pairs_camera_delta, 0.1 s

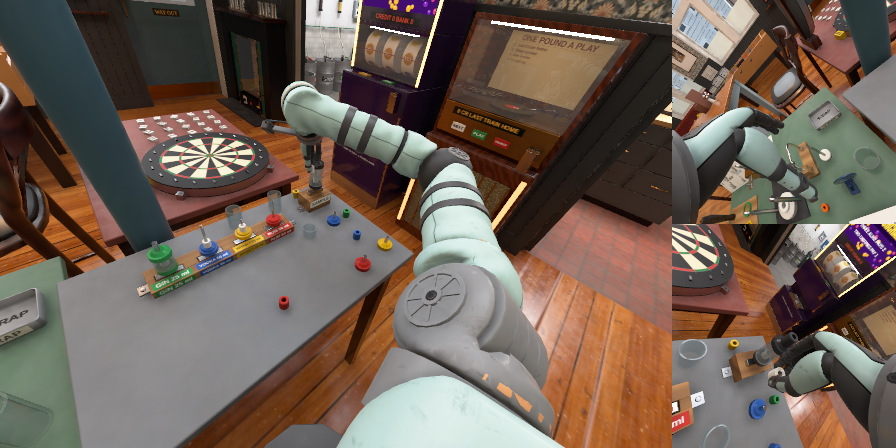R -67 -152 655, -11 74 67, 26 -63 74, 9, tips 13 29 105, 18 52 105, 3 50 105. L -505 113 139, -11 74 66, 79 47 -40, 81, tips 13 10 103, 18 -89 104, 3 -90 105. Base. Head -52 37. Camera 515, 11 -74 -67

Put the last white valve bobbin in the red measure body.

R: position x=-42 y=+24 z=-19 rotation rx=+0.2 ry=-1.5 rz=-1.4 grip=-9 thumb thumb_x=+0 thumb_y=+10 thumb_z=-3 index index_x=+0 index_y=-6 index_z=-2 middle middle_x=+0 middle_y=-3 middle_z=-1 | L: position x=+0 y=+0 z=+0 rotation rx=+0.1 ry=+0.0 rz=+0.0
